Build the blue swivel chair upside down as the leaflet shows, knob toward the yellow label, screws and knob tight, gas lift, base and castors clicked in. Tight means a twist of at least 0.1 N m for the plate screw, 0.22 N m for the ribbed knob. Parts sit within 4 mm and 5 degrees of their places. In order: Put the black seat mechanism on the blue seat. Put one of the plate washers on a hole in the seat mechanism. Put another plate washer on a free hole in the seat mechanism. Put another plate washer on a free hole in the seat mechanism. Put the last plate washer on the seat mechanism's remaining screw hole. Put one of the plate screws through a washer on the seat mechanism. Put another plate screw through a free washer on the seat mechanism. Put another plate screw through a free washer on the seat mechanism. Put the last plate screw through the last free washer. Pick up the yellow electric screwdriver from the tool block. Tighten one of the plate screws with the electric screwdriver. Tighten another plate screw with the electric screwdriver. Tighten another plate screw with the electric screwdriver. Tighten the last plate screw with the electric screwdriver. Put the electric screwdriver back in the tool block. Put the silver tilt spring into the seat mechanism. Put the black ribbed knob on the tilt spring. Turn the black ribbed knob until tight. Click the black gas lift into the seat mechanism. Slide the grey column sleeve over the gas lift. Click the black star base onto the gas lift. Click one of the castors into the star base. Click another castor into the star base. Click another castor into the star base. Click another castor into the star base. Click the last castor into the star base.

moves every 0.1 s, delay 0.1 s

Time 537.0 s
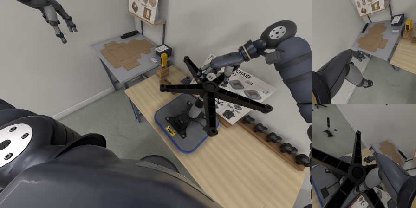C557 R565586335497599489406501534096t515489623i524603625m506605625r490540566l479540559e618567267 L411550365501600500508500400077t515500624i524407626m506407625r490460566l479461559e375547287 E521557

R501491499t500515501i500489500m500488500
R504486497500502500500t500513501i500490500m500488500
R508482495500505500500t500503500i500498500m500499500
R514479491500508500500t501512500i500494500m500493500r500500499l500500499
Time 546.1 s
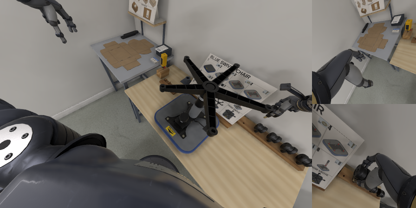C557 R658616316500600500576500565046t515515624i524575625m507576625r490542556l478542551e636568219 L411550365500600500508500400077t515500624i524407626m506407625r490460566l479461559e375547287 E521557

R475458505500492500500
R469462511500490501500
R465465515499489501500e500493519
R463465518499489500500e499494523
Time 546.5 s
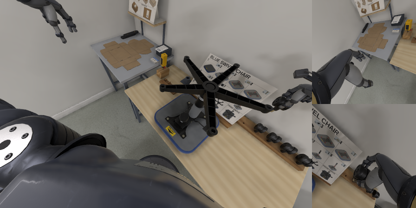C557 R647598318500600501568500574046t515515624i524575625m507576625r490542556l478542551e637564220 L411550365500600500508500400077t515500624i524407626m506407625r490460566l479461559e375547287 E521557

R462466519500488500500e498495526
R462467518500488500500e497495527
R462466518500488500500e496492528
R462466519500488500500e494491531
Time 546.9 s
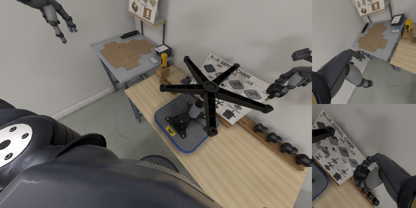C557 R631583325500600500554500584046t515515624i524575625m507576625r490542556l478542551e636562230 L411550365500600500508500400077t515500624i524407626m506407625r490460566l479461559e375547287 E521557

R462467518500489501500
R462467518500489501500
R462468519500489500500
R461471521500489500500
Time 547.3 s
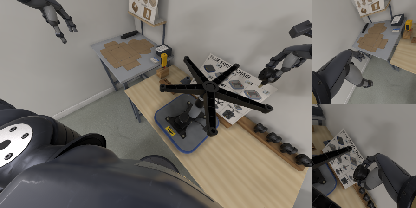C557 R615569333500600500539500592046t515515624i524575625m507576625r490542556l478542551e633558244 L411550365500600500508500400077t515500624i524407626m506407625r490460566l479461559e375547287 E521557

R461477523500490500500
R460484526500491500500t506547483r500501500
R459491529500492500500
R459496532501494500500
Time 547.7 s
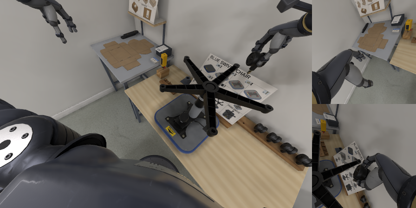C557 R597559343500600499524500597046t515515624i524575625m507576625r490542556l478542551e626553260 L411550365500600500508500400077t515500624i524407626m506407625r490460566l479461559e375547287 E521557

R459499533501494500500e475492533
R458501533500494500500e472491530
R458501533501494500500
R458502534501494500500
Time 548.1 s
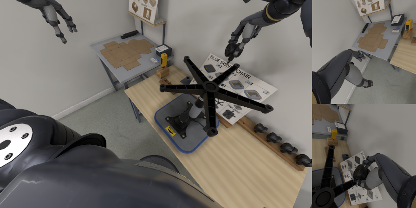C557 R579558357500600499515501599046t516514624i524575625m507576625r490543556l478542551e614549274 L411550365500600500508500400077t515500624i524407626m506407625r490460566l479461559e375547287 E521557

R459503534501493500500
R460506534501491500500
R462510533501490500500
R464513531500489500500
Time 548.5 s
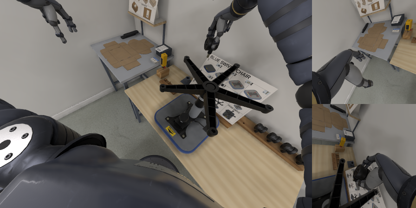C557 R561560372500600500503500600046t516514624i524575625m507576625r490543556l478542551e598547286 L411550365500600500508500400077t515500624i524407626m506407625r490460566l479461559e375547287 E521557

R469514527500490500500
R476514522501492500500
R484512515501494501500
R492509508501497501500
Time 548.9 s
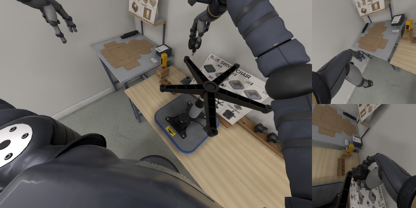C557 R547566384500600499489501599046t516514624i524575625m507576625r490543556l478542551e583547293 L411550365500600500508500400077t515500624i524407626m506407625r490460566l479461559e375547287 E521557

R497505503501499500500
hold
hold
hold
